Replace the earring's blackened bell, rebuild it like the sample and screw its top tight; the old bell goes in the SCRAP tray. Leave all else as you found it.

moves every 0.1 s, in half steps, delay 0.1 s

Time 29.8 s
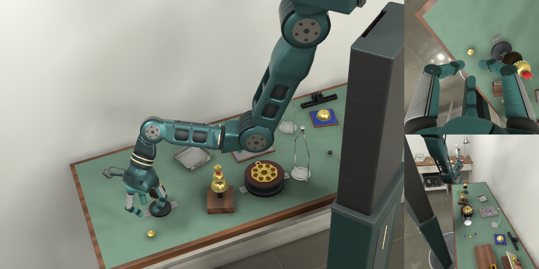C541 R436810536500600500565500576033t500476652i521512653m478513653e514757548

R515448583499504498500
R519478597499504498500
R518504593499504498500
R513530563
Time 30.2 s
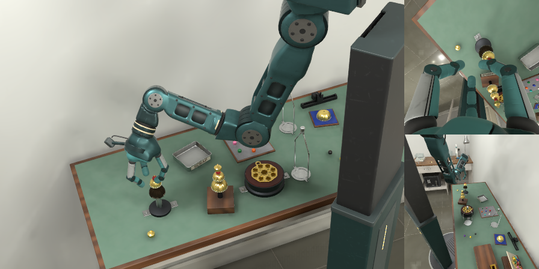C541 R439795553499600500567501574033t500476652i521512653m478513653e513756553

R505544530502502499500
R500544508
R499536502
R500520500
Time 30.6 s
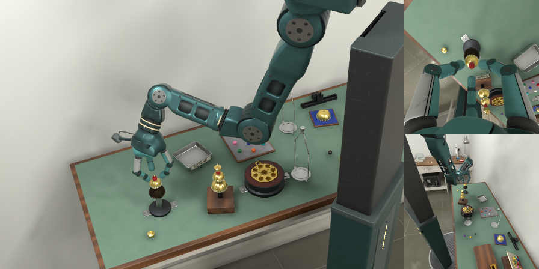C541 R441803562500600500568500573033t500476652i521512653m478513653e515757555

hold
hold
hold
hold
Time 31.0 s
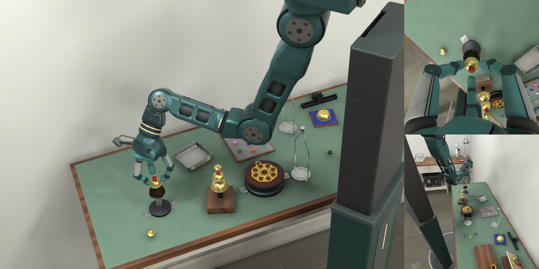C541 R441805562500600500568500573033t500476652i521512653m478513653e516757555

Rt500505500i495497500m505497500
hold
Rt500505500i495497500m505497500
Rt500505500i495497500m505497500
Rt500505500i495497500m505497500
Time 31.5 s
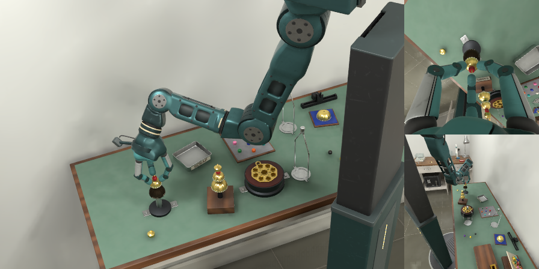C541 R441805561500600500568500573023t500480652i517510653m482510653e516757555

Rt500505500i495497500m505497500
Rt500505500i495497499m506497499
Rt500505500i495497499m506497499
Rt500501499i497499498m503498498
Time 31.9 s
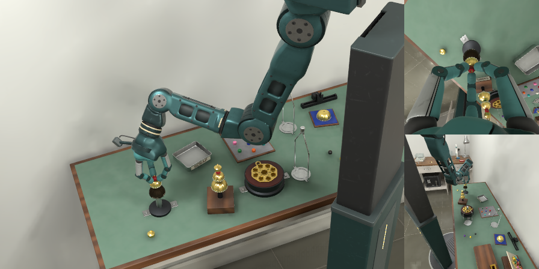C541 R441805562500600500568500573012t500486653i512507653m487507653e516757555

Rt500504497i493496496m507496496
Rt500505497
hold
R500492500
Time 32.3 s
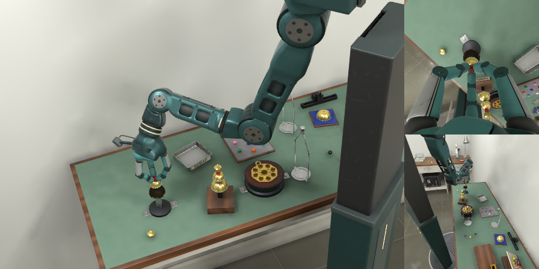C541 R441805562500600500568500573010t500487652i511506652m489507653e516757555

R500484500
R498474501
R499468502
R502464514
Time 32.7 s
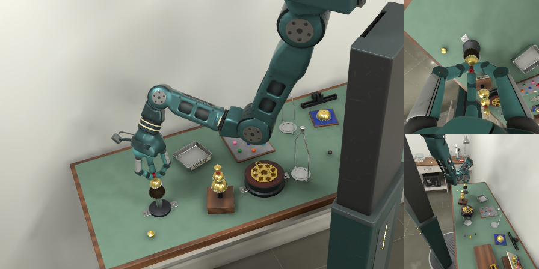C541 R441802562500600500568500573010t500487652i511506652m489507653e515757555

R507466529
R513476557
R517490583500502500500
R519504597
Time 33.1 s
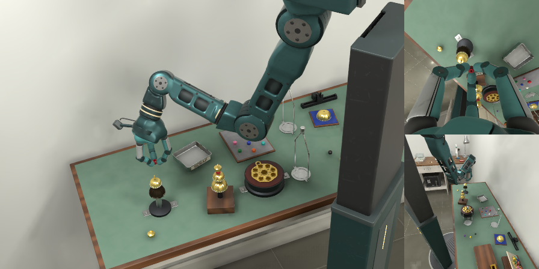C541 R443795571500600500569500573010t500487652i511506652m489507653e514756558

R518520595499502498500
R516548579
R511572557500502500500
R507590531
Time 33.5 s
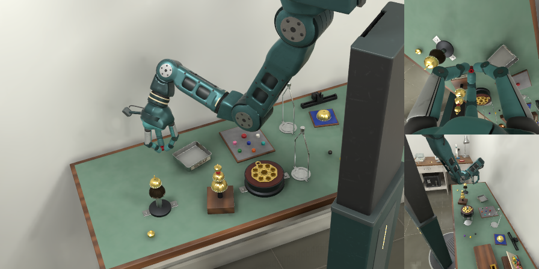C541 R446802589500600499570500572010t500487652i511506652m489507653e513754566

R504598513502502501500
R501598504
R501590502
R500574500500502500500
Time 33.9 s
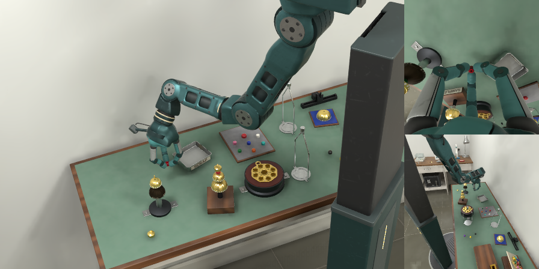C541 R447823592500600500571500571010t500487652i511506652m489507653e513754567

R500556500
R500538500
R500524500
R502518499
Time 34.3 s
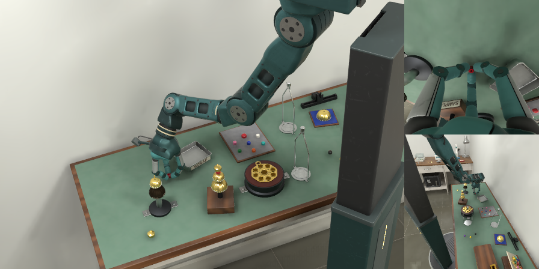C541 R447834592500600500571500570010t500487652i511506652m489507653e510752570

R502514499
R500508500
hold
hold
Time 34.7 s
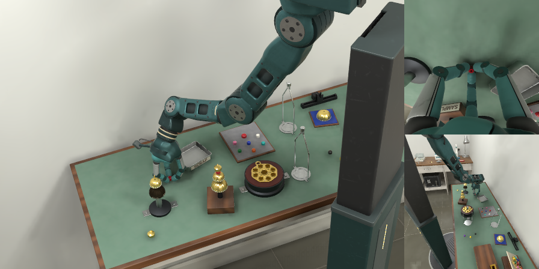C541 R447836592500600500571500570010t500487652i511506652m489507652e509751570

Rt500504498i496497498m504497498
Rt500501499i499499499m502499499
Rt500499500i501500500m499500500
Rt500499500i501501500m499501500
Rt500498500i502501500m498501500
Rt500497500i502501500m497502500
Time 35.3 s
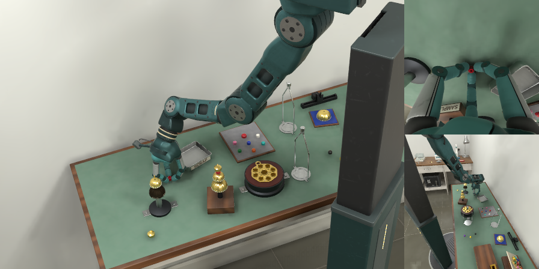C541 R447836592500600500571500570012t500485652i512507652m488507652e509751570

R500500500t500494500i506503500m494504500
R500496500t500487500i512507500m488507500
R500482500t500480500i515509500m485509500
R500468500t500487500m489506500
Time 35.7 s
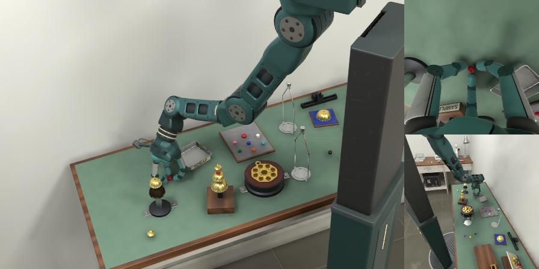C541 R447836592500600500571500570030t500476652i519511652m480511652e509752570

R500448500t500495500i506504500
R499430498
R500414500500502500500
R499404498
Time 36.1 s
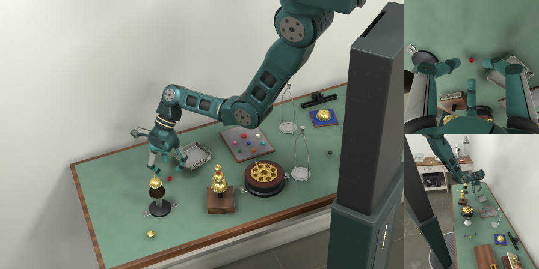C541 R447823592500600500571500570049t500467652i528516652m472516652e513754568

R498400492500502500500
R496404480499502498500
R491416457499502498500
R487432435500504500500
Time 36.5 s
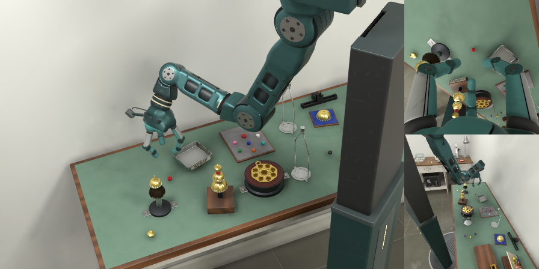C541 R446802589500600500572500569049t500467652i528516652m472516652e514755566

R483462415
R479486404
R480504406499502498500
R483514415
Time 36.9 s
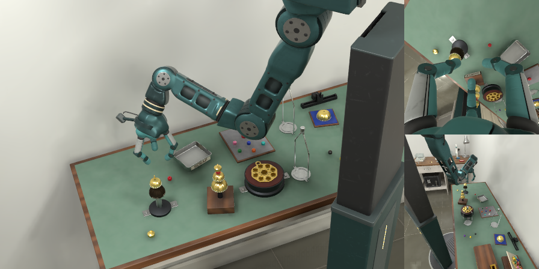C541 R443795571500600501574500568049t500467652i528516652m472516652e514756560

R491530448
R496544480
R499548498
R501546502
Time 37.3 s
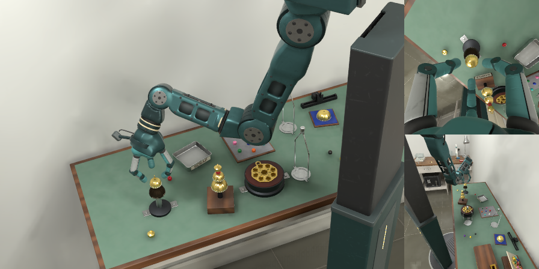C541 R441802561501600501574499567049t500467652i528516652m472516652e515757555

R501540502
R500532500
R500518500
hold
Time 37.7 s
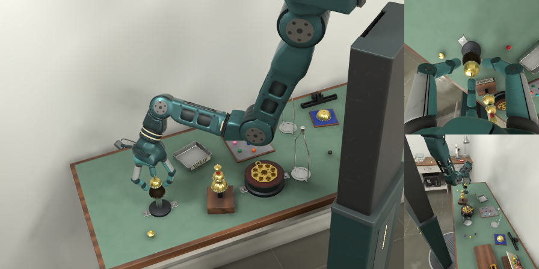C541 R441810562501600500574499567049t500467652i528516652m472516652e517757555

hold
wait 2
Rt500505500i496498500m504498500
R499500498
Rt500505500m504498500
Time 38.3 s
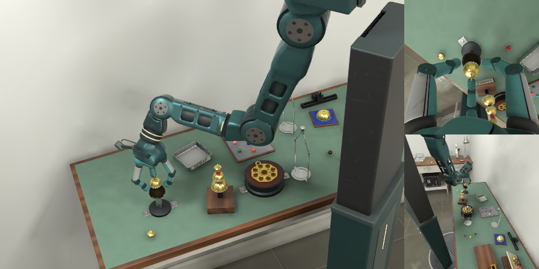C541 R441810562500600500574500567047t500468652i528516652m472516652e517757555

Rt500505500i496498500m504498500
Rt500505500i496498500m504498500
Rt500505500i496498500m504498500
Rt500505500i496498500m504498500
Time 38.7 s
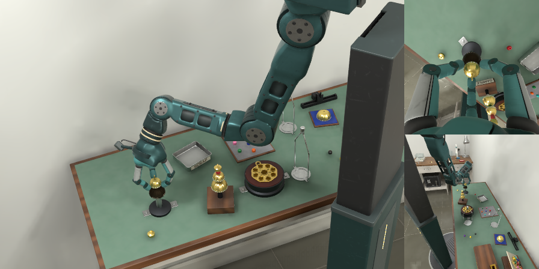C541 R441810561500600500574500567035t500475652i523513652m477513652e517757555

Rt500505500i496498500m504498500
Rt500502499i498499499m503499499
Rt500505498i493496497m507496497
Rt500508496i489494495m511493495
Rt500509496i489493495m512493495
Rm511494495
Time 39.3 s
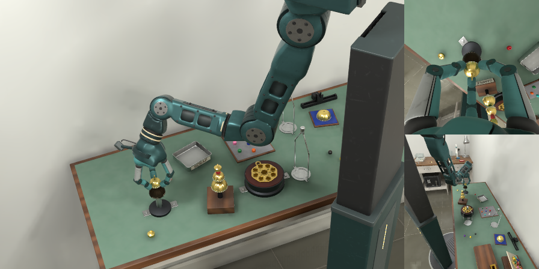C541 R441810562500600500574500567030t500478653i521512652m479512652e517757555

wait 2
R500498500
R500492500
R500484500
R500474500
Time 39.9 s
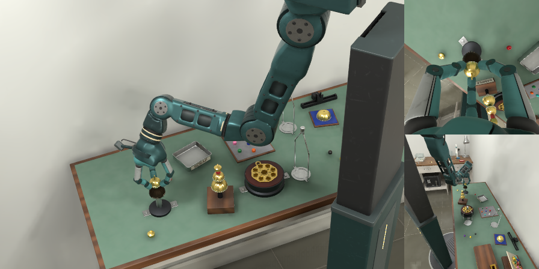C541 R441810561500600500574499567029t500479652i520512652m480512652e517757555

R500466500
R500462500
R501460502500502500500
R498460509
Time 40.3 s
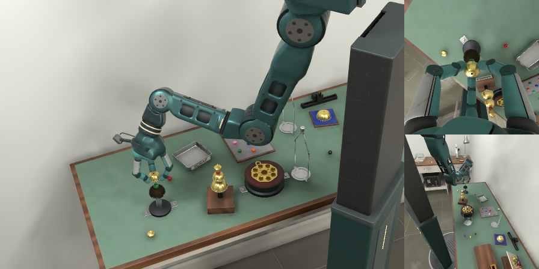C541 R441803561500600500574500567029t500479652i520512652m480512652e516757555

R494462521500504500500
R483474549500510500500
R475486576500514500500
R470500593500514500500
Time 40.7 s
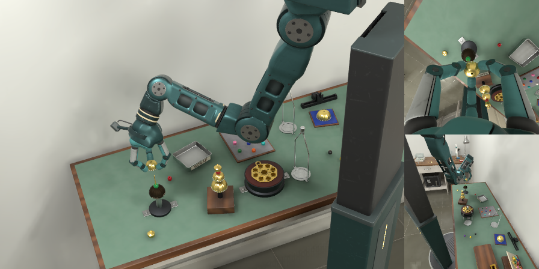C541 R439795567500600501577500564029t500479652i520512652m480512652e513756557

R470516595500514500500
R475542583500516500500
R482568564500518500500
R489588539500516500500
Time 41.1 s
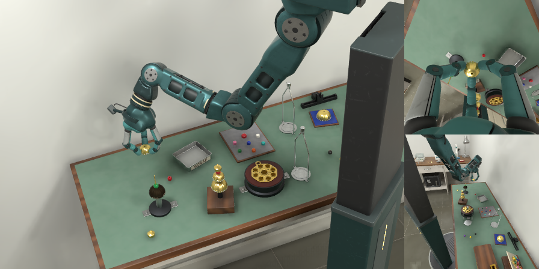C541 R434797584500600500583500556028t500479652i520512652m480512652e506751566

R495598518502514501500
R497600505502514501500
R499598498501512502500
R499582498501510502500
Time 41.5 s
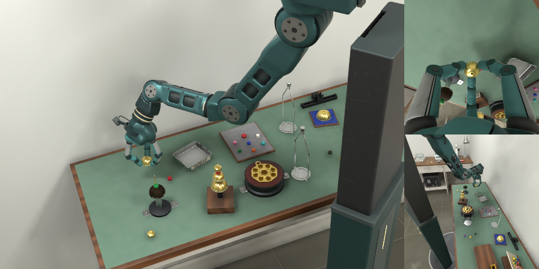C541 R432816592501600500589499546028t500479652i520512652m480512652e504749569

R499562498501508502500
R499540498
R501526498
R500518500
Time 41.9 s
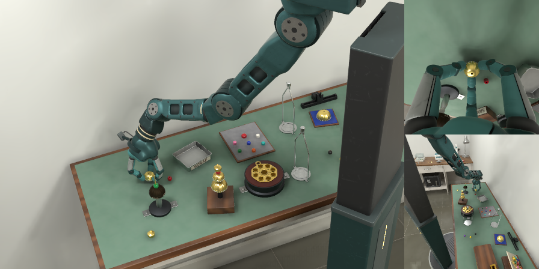C541 R431833592500600500592500540028t500479652i520512652m480512652e500747570

R502516499
R500508500500502500500
hold
hold
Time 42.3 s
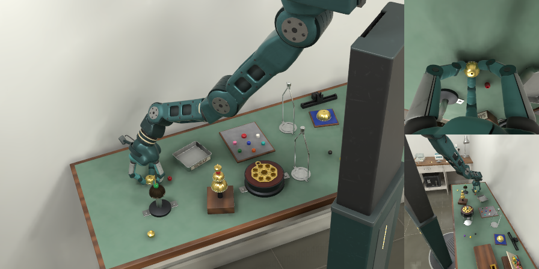C541 R431836591500600500592500539028t500479652i520512652m480512652e498745571

hold
Rt500504499i495497498m505497498
R500502500500498500500t500499500i499500500m501500500
Ri501500500m499500500
Rt500498500i501501500m499501500
Rt500498500i502501500m498501500
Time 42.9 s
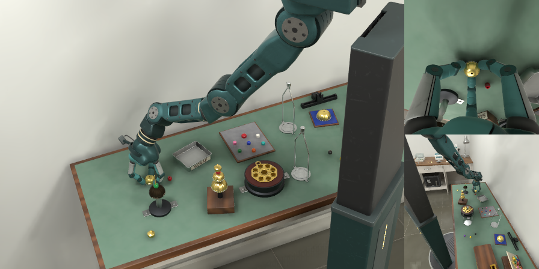C541 R431836591500600500592500540030t500477653i521512652m479512652e497745572

R502500499t500497500i503502500m497502500
R502498499t500492500i507504500m493504500
R500494500t500491500
R498482501t500495500i503502500m497502500
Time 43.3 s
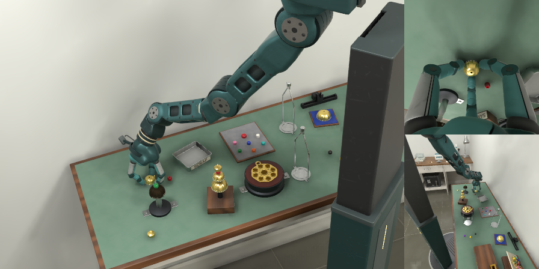C541 R432836591500600500592500540038t500473652i524514652m476514652e498745571

R498466501t500499500
R500444500
R502424499
R502406499500498500500
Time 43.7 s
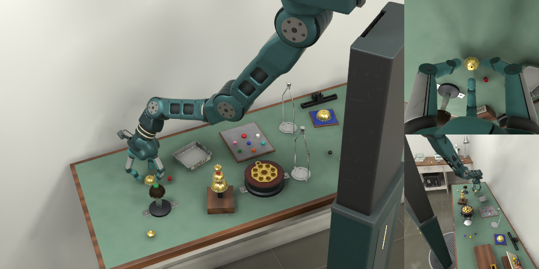C541 R431829592500600500592500540046t500469652i527516652m473516652e502748569

R501396498
R503396489499498498500
R506402473499496498500
R513420448
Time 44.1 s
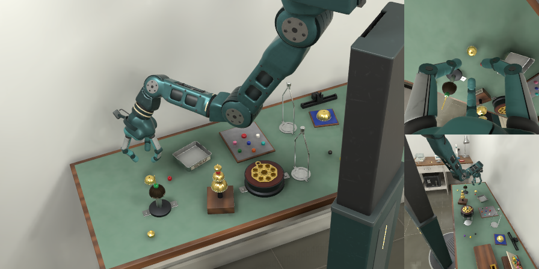C541 R432808590500600500591500541046t500469652i527516652m473516652e506751566

R523444424500496500500
R530472405
R531494401499496498500
R524514415499496498500
